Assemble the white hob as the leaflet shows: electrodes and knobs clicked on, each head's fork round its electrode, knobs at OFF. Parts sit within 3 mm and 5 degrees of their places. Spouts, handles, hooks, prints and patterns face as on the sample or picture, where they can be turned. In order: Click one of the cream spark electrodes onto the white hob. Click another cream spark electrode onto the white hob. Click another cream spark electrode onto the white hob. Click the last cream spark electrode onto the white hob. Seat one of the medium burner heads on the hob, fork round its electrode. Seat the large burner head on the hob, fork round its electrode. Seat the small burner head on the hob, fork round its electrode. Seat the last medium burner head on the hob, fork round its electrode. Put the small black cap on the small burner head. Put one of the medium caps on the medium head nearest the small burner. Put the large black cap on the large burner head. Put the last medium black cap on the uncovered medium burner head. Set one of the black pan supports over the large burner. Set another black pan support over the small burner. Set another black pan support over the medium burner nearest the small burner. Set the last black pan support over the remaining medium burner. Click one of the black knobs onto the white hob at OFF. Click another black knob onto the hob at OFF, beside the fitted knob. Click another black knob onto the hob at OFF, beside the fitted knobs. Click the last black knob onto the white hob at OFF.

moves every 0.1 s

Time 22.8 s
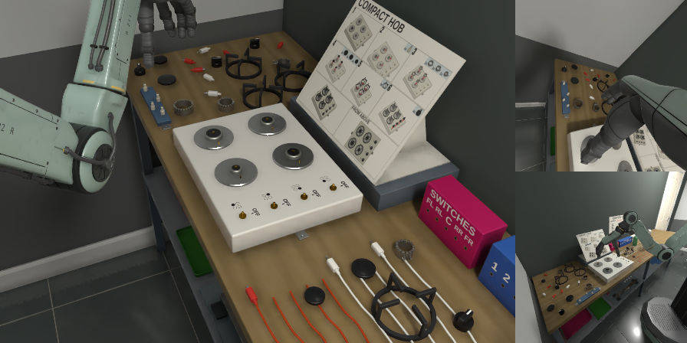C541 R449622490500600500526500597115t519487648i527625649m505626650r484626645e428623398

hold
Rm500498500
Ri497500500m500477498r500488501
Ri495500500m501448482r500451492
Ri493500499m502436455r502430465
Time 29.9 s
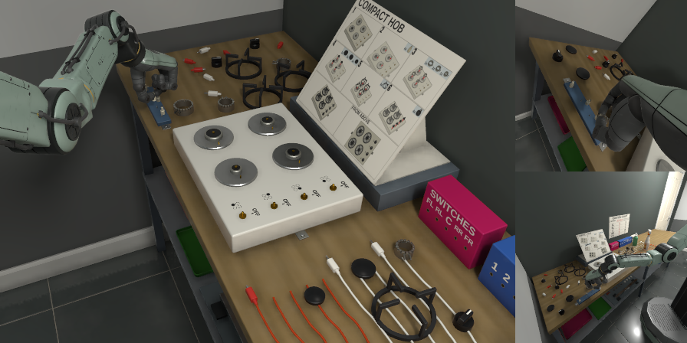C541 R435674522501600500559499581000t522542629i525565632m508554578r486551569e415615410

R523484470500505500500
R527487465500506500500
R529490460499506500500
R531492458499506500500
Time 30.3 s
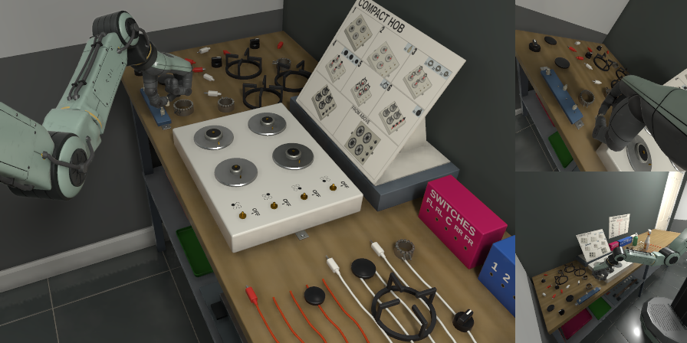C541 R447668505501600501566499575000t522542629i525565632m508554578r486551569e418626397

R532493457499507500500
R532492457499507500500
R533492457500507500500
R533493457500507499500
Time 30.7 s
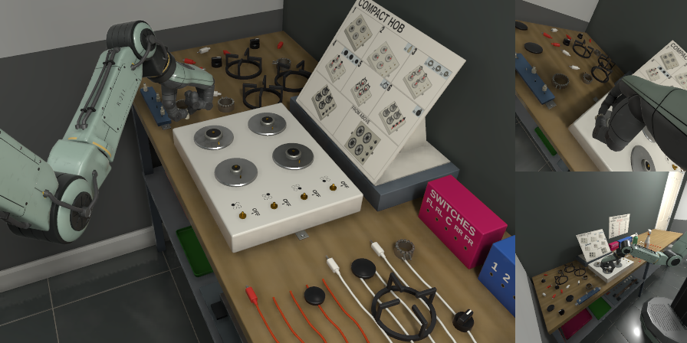C541 R461665486501600502573498568000t522542629i525565632m508554578r486551569e421634383

R532496457499507499500
R532499457499507500500
R533502457499507500500
R533505456499507500500
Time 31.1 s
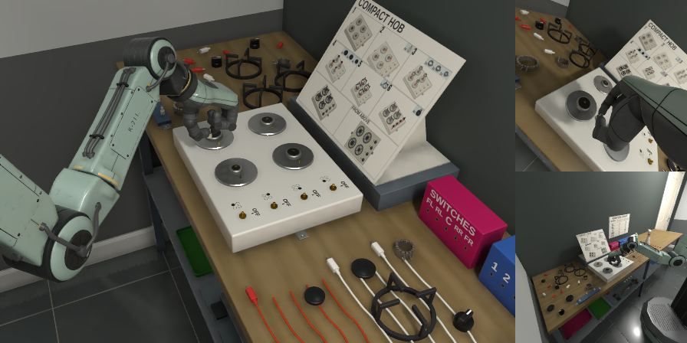C541 R475664467501600502580498560000t522542629i525565632m508554578r486551569e423639371

R532507457499507499500
R531508459499507499500
R527508465500506500500
R521507471500505500500
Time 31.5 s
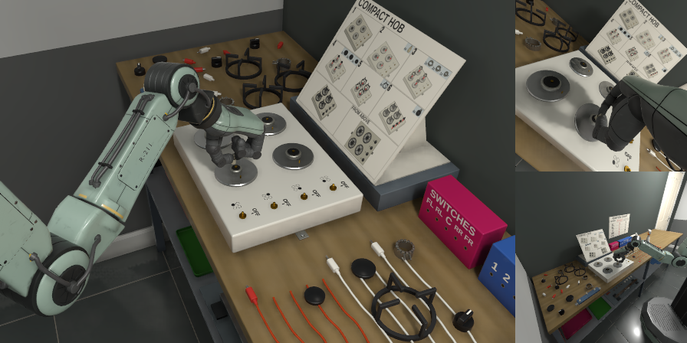C541 R487668449501600502585498552000t522542629i525565632m508554578r486551569e423642360

R513506482
R507503492499501499500
hold
hold
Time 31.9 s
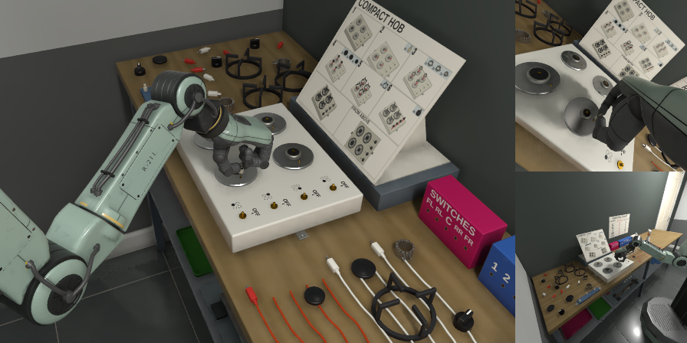C541 R490669446501600501586498551000t522542629i525565632m508554578r486551569e423643357

R500500500
hold
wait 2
R499503500500501499500
R499506499501501499500
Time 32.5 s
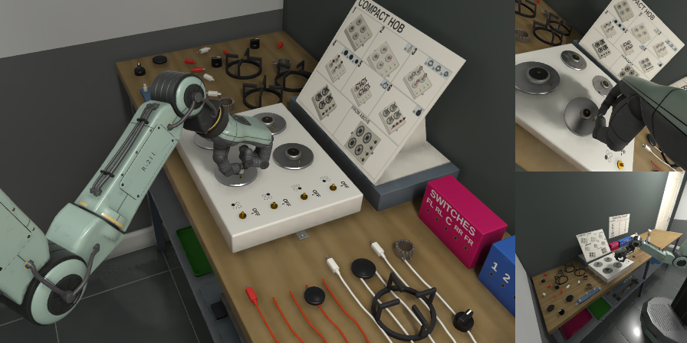C541 R490670446502600501586498550000t522542629i525565632m508554578r486551569e423643357

R500508499
R500509499500500499500
R500507500
hold
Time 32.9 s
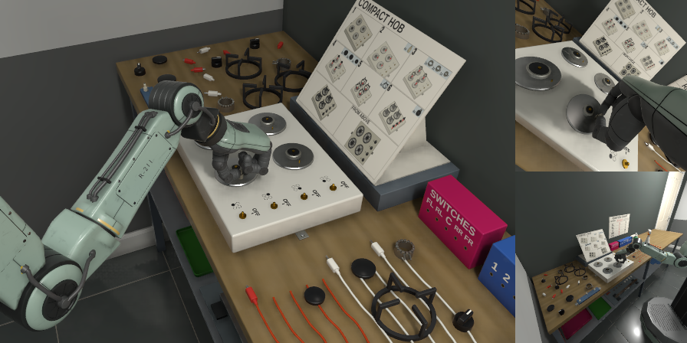C541 R490673445504600501586496550000t523543629i525565632m508554578r486551569e422644356

R500502500
hold
hold
R500504500
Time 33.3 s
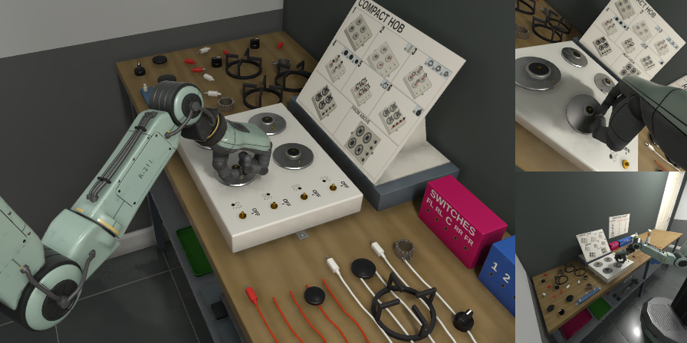C541 R490673445504600501586496550000t523543629i525565632m508554578r486551569e422644356

R500506500
R500509499
R499512499
R499514500
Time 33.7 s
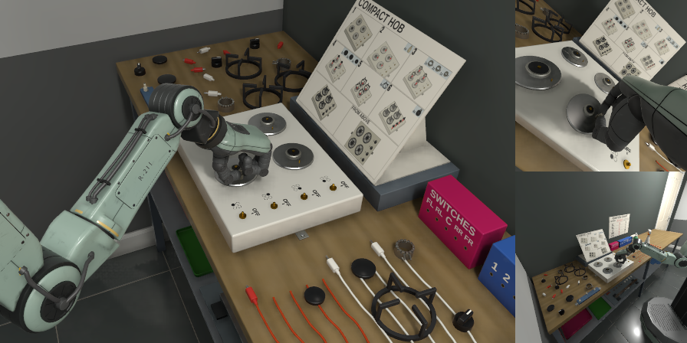C541 R490674445504600502586495550000t522542628i525565630m508554578r486551569e422644355

R499515500
R499515500
hold
R499509500
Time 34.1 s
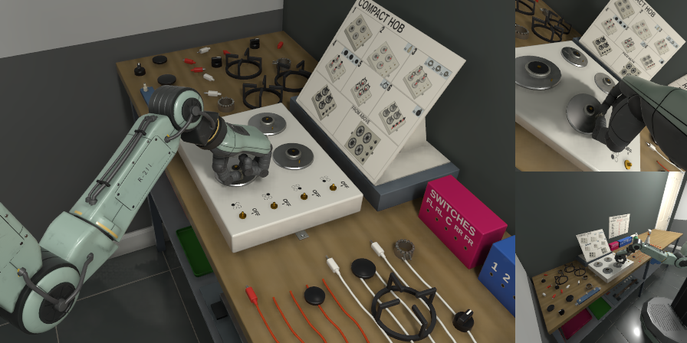C541 R490674445504600503587495550000t522541628i525565629m508554578r486551569e422644355

R499504500
R499500500
R499498500
R499497500
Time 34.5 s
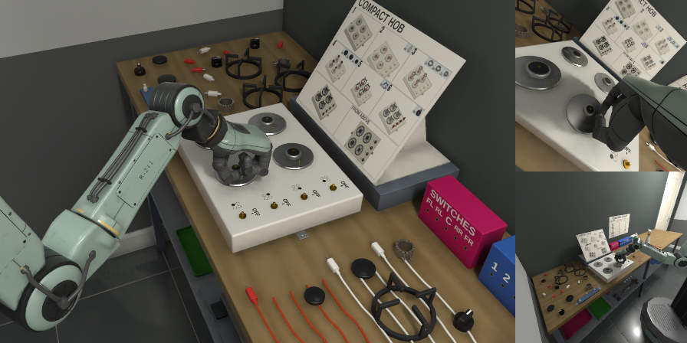C541 R490673445503600501587496550000t522542629i525565631m508554578r486551569e422644355

R500496500
R500497500t500504498i501495497
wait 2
Rt500503499i500497499
Rt500501500i499500500
Rt500499500i500501500
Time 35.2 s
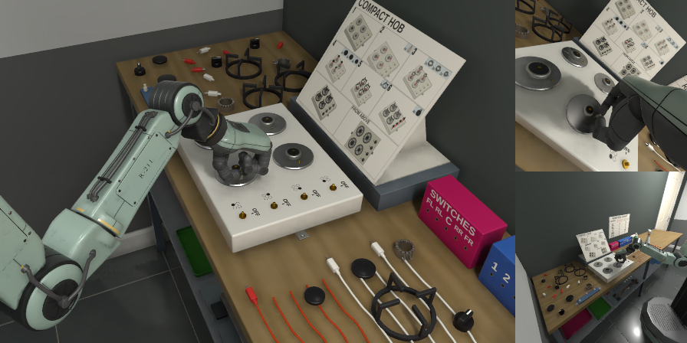C541 R490673445503600501587496550000t522542630i525565632m508554578r486551569e422644356

hold
Rt500498500i500502500
Rt500498500i500502500
Rt500495499i499507499m500499503r500499503
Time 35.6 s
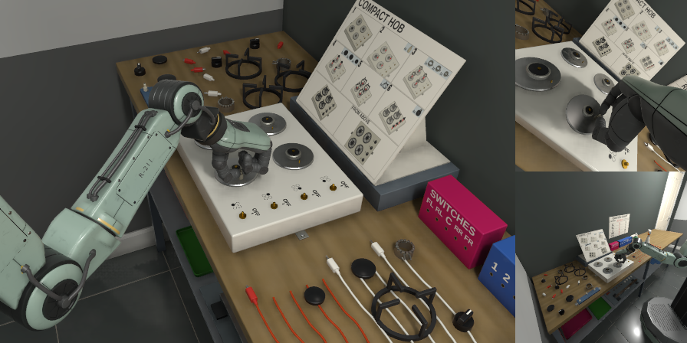C541 R490672445503600501587496550001t522540630i525567632m508554578r486551569e422644356

Rt500494499i499509499m500499506r500499506
Rt500496499i499507499m500499508r500498507
Rt500499500m500500507r500499506
Rt500502500m500500505r500499504
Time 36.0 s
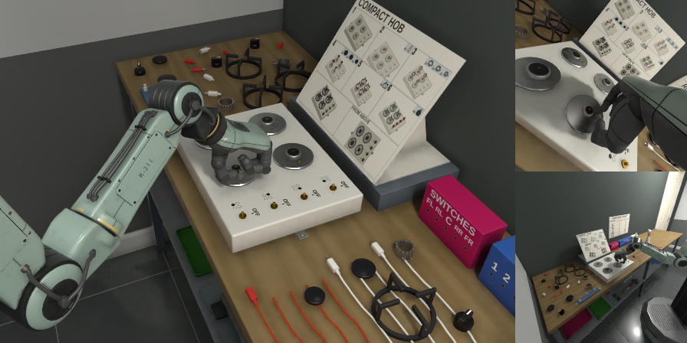C541 R490672445503600501587496550009t522536629i524575631m508552586r487549577e422644356

Rr500500503
Rm500500502
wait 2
R500498500
R499496501
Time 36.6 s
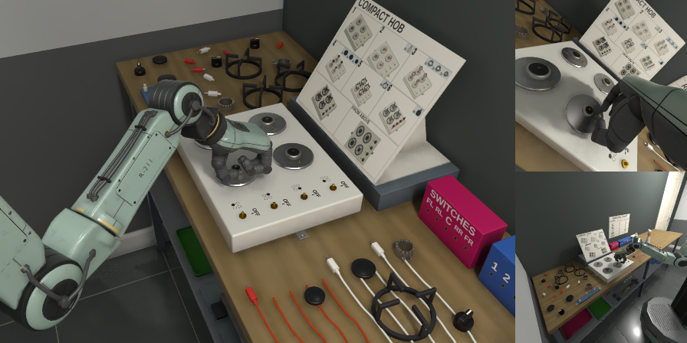C541 R490672445503600501587496550007t522538629i524576630m508552590r487549580e422644356

R497491504
R494486508500498500500
R488486519500495501500
R481490530500493501500
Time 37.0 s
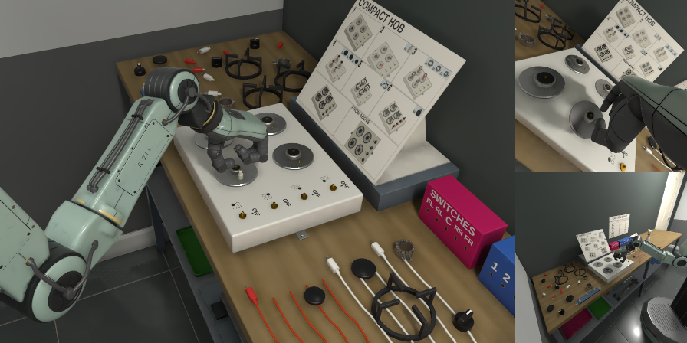C541 R487667450503600502585497553007t522538629i524576630m508552590r487549580e423643359

R475495538500491500500
R471498542500490500500
R470499544500490501500
R470499544500490501500
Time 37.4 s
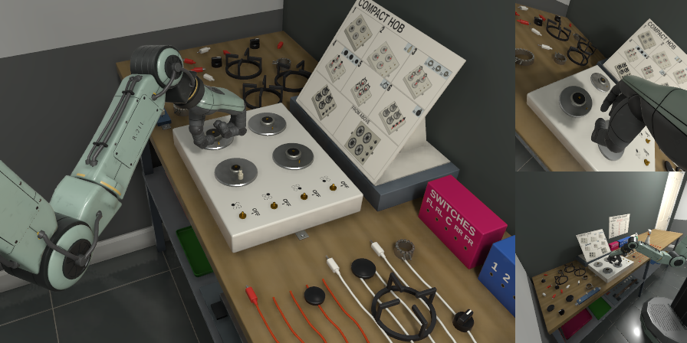C541 R476666466503600501577497563007t522538629i524576630m508552590r487549580e424639370

R470501544500489501500
R471503543500489501500
R471505543501490501500
R471507543501490501500
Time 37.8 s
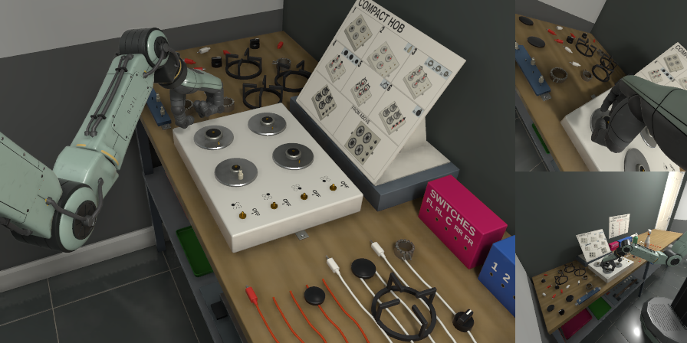C541 R464667485501600500566499575007t522538629i524576630m508552590r487549580e423634382

R471510543500489500500
R471512543500489500500
R471514542501490501500
R473514540501491501500
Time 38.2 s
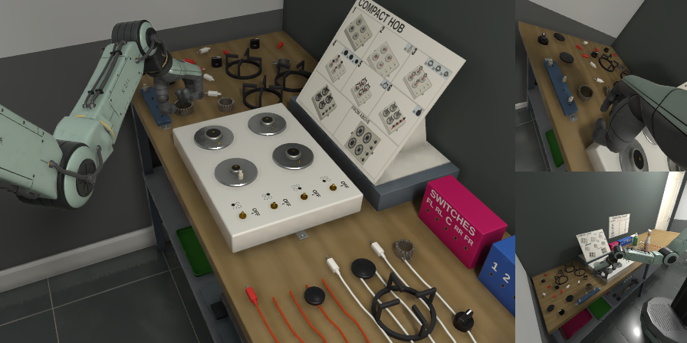C541 R451671505501600499553500585007t522538629i524576630m508552590r487549580e421626395

R477513535501492501500
R482510528501493501500
R490506516501496500500
R496503507
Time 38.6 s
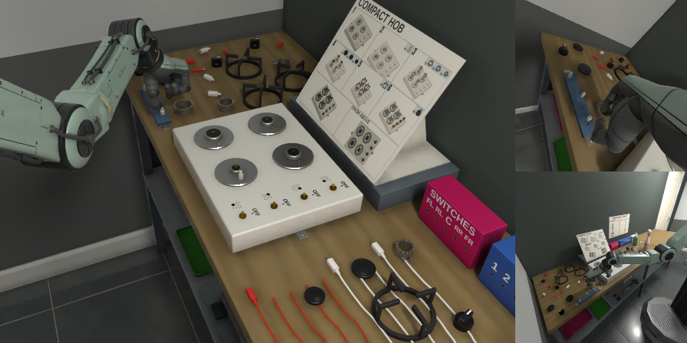C541 R441677520500600499543501590007t522538629i524576630m508552590r487549580e420618405

hold
hold
hold
hold
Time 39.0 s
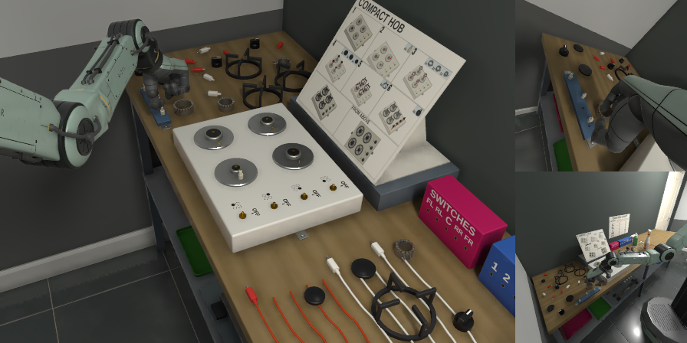C541 R441677520500600500543500590007t522538629i524576630m508552590r487549580e420618406

R500500501500499500500
hold
R500500500
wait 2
R498501501
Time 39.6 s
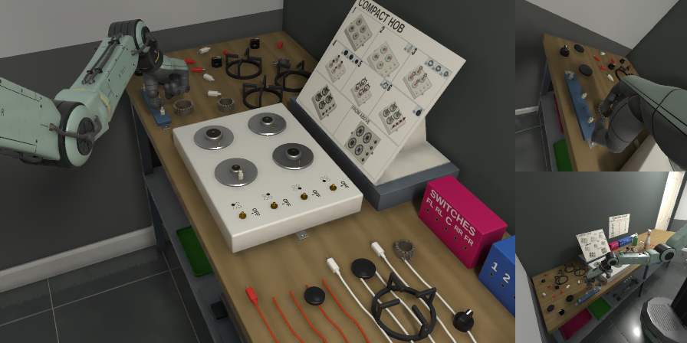C541 R441677520500600500542500591007t522538629i524576630m508552590r487549580e420618406

R496504501
R496510501
R497515501
R499513500
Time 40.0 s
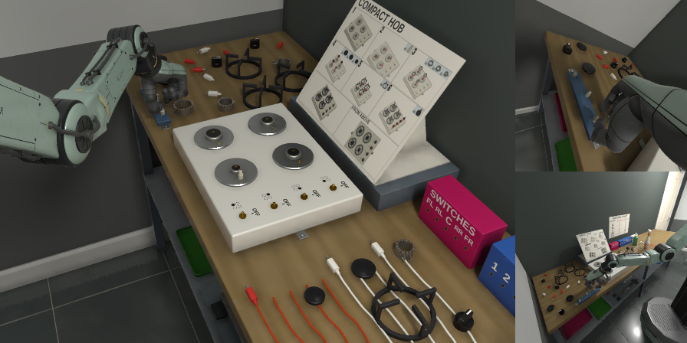C541 R439681521500600500542500591007t522538629i524576630m508552590r487549580e419617406

R500508500
hold
R500501500
hold
hold
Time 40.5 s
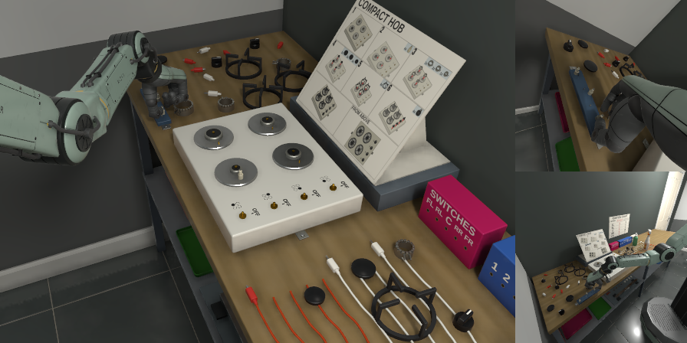C541 R439684521500600500542500591007t522538629i524576630m508552590r487549580e419617407

Ri500498500
Rt500503500i500495500
hold
Rt500504500i500495500
Rt500503500i501495500
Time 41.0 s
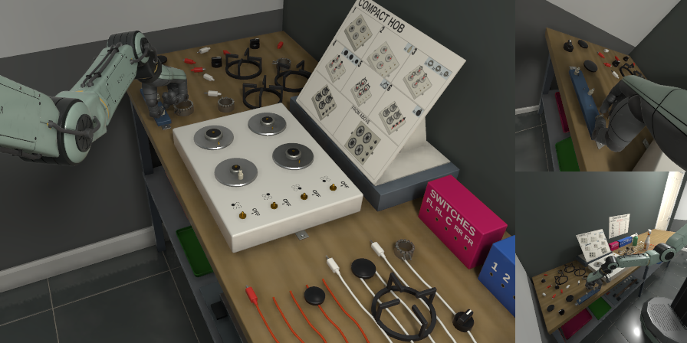C541 R439684521500600500542500591002t522541629i524571631m508552590r487549580e419617407

Rt500503500i501495500
Rt500503500i501495500
Rt500504500i500495500
Rt500500499i500499499
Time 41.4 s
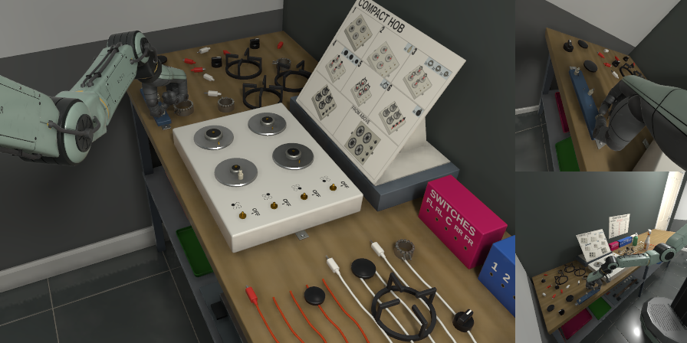C541 R439684521500600500542500591000t522543629i525566631m508552590r487549580e419617407

Rt501502498i501498498m500500498r500500498
Rt501503497i501497497m500499496r500500496
Rt501504498i501496498
Rm500500496r500500496
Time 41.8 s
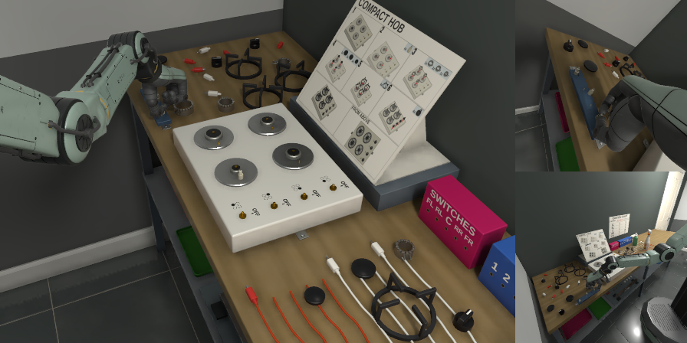C541 R439684521500600500542500591000t522543628i525566630m508552586r487549576e419617407

Rm500500496r500500497
Rm500500496r500500497
Ri500496498m500500496r500501497
R500499500
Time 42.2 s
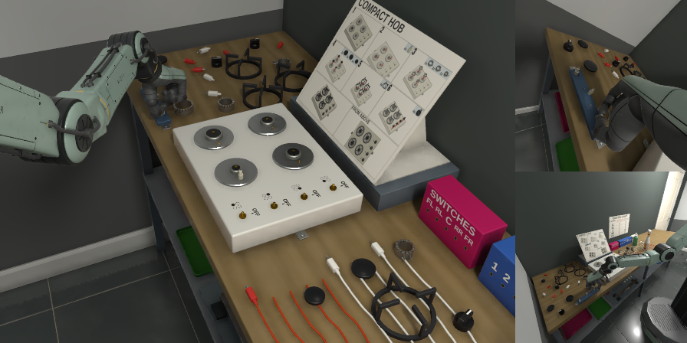C541 R439684521500600500542500591000t522543628i525566631m508552581r487549572e419617407

R500498500m500501497r500501497
R500495500
R500491499
R501487498500501500500
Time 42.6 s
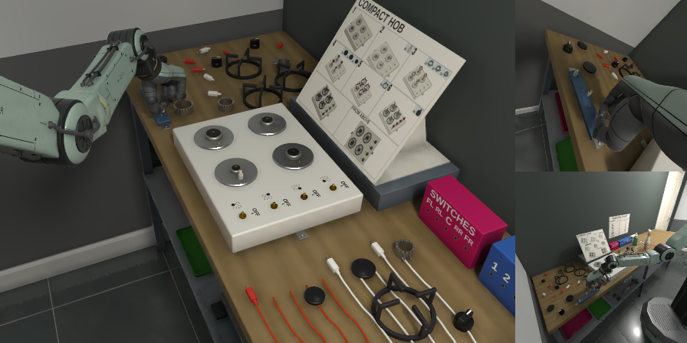C541 R439681521500600500542500591000t522543628i525566631m508553578r487550570e419617406

R503485496500502500500
R510484489501504500500
R517485480501507499500
R523485472500510499500
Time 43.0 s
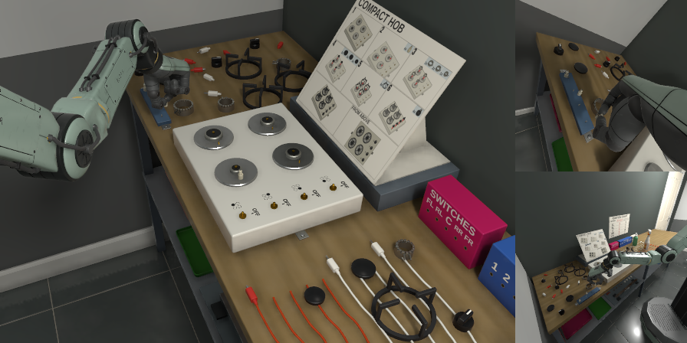C541 R442675517500600501547499588000t522543628i525566631m508553578r487550569e420622401

R529484466500513499500
R532486462500514498500
R532488461500514498500
R533490460500515498500
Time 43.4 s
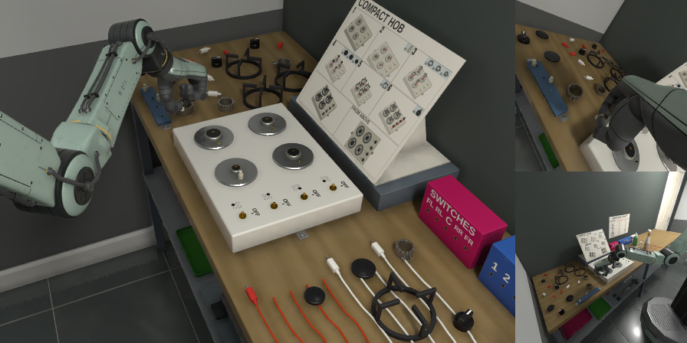C541 R456668499503600502565496576000t522543628i525566631m508553578r487550569e421630390

R533493460500515498500
R533499461499515498500
R532503463499514498500
R528507468499512498500
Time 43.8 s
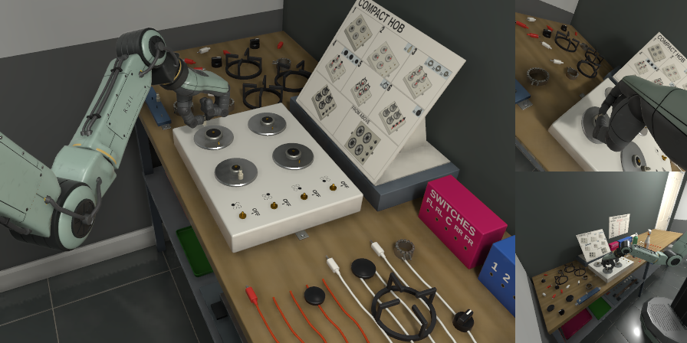C541 R470667482506600502580494560000t522543628i525566631m508553578r487550569e423635380

R522508475499510498500
R513505484499506499500
R506503492499503499500
hold
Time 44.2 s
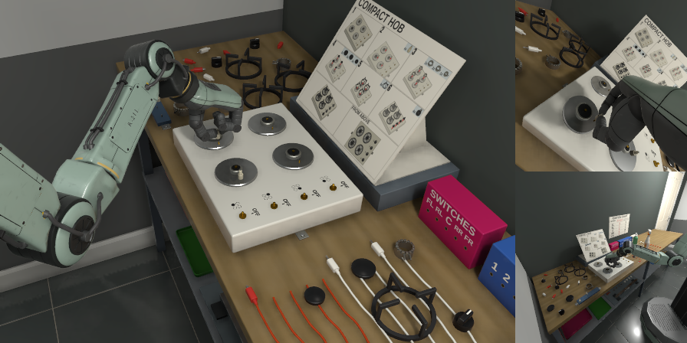C541 R477669474507600501585494552000t522543628i525566631m508553578r487550569e423637376

hold
R500500500500500500500
R500500500
hold
hold
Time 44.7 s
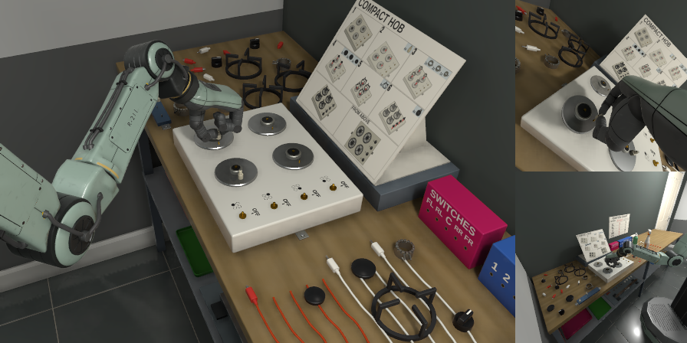C541 R477669474508600501586493551000t522543628i525566631m508553578r487550569e423637376

R500503500
R500506500
R500509499
R500510499
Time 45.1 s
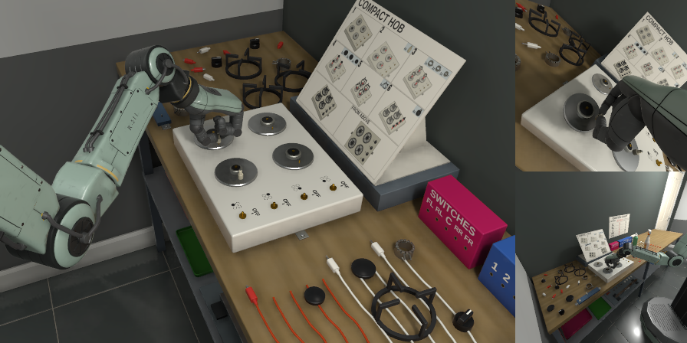C541 R477672474508600500586493551000t522543628i525566631m508553578r487550569e423637375

R500507500501500500500
R500503500
hold
hold
